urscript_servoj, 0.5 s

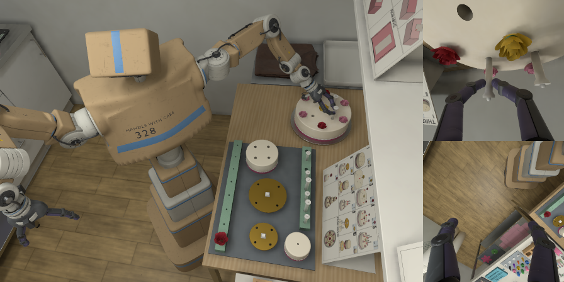R joints -7 146 16 101 -76 54 31, 307 -431 486, 0 0 -100, 0 100 0, 126, tips 0 -74 146, 0 74 147. L joints 83 110 -141 88 16 -7 13, 214 758 149, 63 42 -65, -57 82 -2, 9, tips 0 4 146, 0 -21 146. Torso joints 575. Base. Camera 863 -104 1322, -55 20 -81, 48 87 -11
servoj([-0.1282, 2.5525, 0.2761, 1.7698, -1.3218, 0.9473, 0.5455]) # right
rq_move(0) # right
set_thumb([0.000, -0.074, 0.146]) # right
set_index([0.000, 0.074, 0.147]) # right
servoj([1.4530, 1.9259, -2.4694, 1.5364, 0.2838, -0.1195, 0.2274]) # left
rq_move(237) # left
set_thumb([0.000, 0.004, 0.146]) # left
set_index([0.000, -0.021, 0.146]) # left
set_torso([0.575])
set_base([0.000, 0.000, 0.0000])

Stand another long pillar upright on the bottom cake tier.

servoj([-0.1263, 2.5495, 0.2766, 1.7750, -1.3213, 0.9443, 0.5490]) # right
servoj([1.2018, 1.7321, -2.5461, 1.4488, 0.5544, -0.1873, 0.4380]) # left
rq_move(255) # left
set_thumb([0.000, 0.000, 0.144]) # left
set_index([0.000, -0.014, 0.144]) # left
set_torso([0.576])
set_base([0.000, 0.000, -0.0004])
